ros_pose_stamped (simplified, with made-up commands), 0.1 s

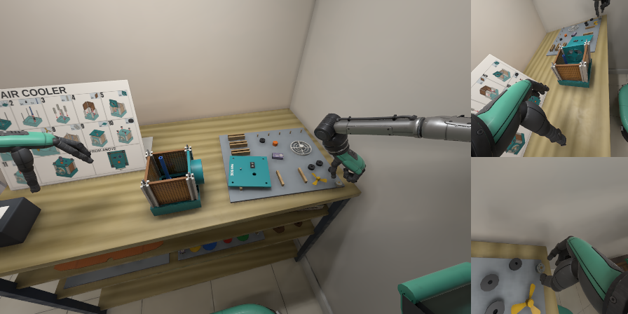R 419 -483 52, -3 -3 -100, -55 -84 4, 20, tips 15 22 124, 15 71 125, 6 44 74, -10 40 66, -22 39 60. L 501 321 192, -13 -11 -98, -64 77 0, 96, tips 15 12 123, 21 -106 124, 4 -106 125, -13 -107 122, -28 -104 102. Base. Head -14 41. Camera 108 -20 550, 69 -18 -70, -23 -97 1
right_pose: {position: {x: 0.4191, y: -0.4829, z: 0.0519}, orientation: {x: 0.958, y: -0.286, z: -0.010, w: 0.016}}
right_gripper: {position: 0.0199}
right_thumb: {thumb_x: 0.0148, thumb_y: 0.0225, thumb_z: 0.1244}
right_index: {index_x: 0.0152, index_y: 0.0709, index_z: 0.1253}
right_middle: {middle_x: 0.0064, middle_y: 0.0438, middle_z: 0.0743}
right_ring: {ring_x: -0.0100, ring_y: 0.0403, ring_z: 0.0660}
right_little: {little_x: -0.0217, little_y: 0.0394, little_z: 0.0597}
left_pose: {position: {x: 0.5013, y: 0.3211, z: 0.1923}, orientation: {x: 0.341, y: -0.936, z: 0.031, w: 0.082}}
left_gripper: {position: 0.0960}
left_thumb: {thumb_x: 0.0151, thumb_y: 0.0120, thumb_z: 0.1231}
left_index: {index_x: 0.0211, index_y: -0.1057, index_z: 0.1242}
left_middle: {middle_x: 0.0040, middle_y: -0.1062, middle_z: 0.1253}
left_ring: {ring_x: -0.0125, ring_y: -0.1069, ring_z: 0.1215}
left_little: {little_x: -0.0281, little_y: -0.1044, little_z: 0.1022}
base: {forward: 0.0000, left: 0.0000, turn_left: 0.000}
head: {pan: -0.237, tilt: 0.719}

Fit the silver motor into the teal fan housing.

right_pose: {position: {x: 0.4185, y: -0.4841, z: 0.0478}, orientation: {x: 0.958, y: -0.286, z: -0.009, w: 0.018}}
right_gripper: {position: 0.0202}
right_thumb: {thumb_x: 0.0147, thumb_y: 0.0223, thumb_z: 0.1244}
right_index: {index_x: 0.0146, index_y: 0.0714, index_z: 0.1254}
right_middle: {middle_x: 0.0056, middle_y: 0.0439, middle_z: 0.0739}
right_ring: {ring_x: -0.0101, ring_y: 0.0403, ring_z: 0.0655}
right_little: {little_x: -0.0215, little_y: 0.0394, little_z: 0.0597}
left_pose: {position: {x: 0.5013, y: 0.3215, z: 0.1919}, orientation: {x: 0.341, y: -0.936, z: 0.031, w: 0.082}}
base: {forward: 0.0001, left: 0.0000, turn_left: 0.000}
head: {pan: -0.235, tilt: 0.719}
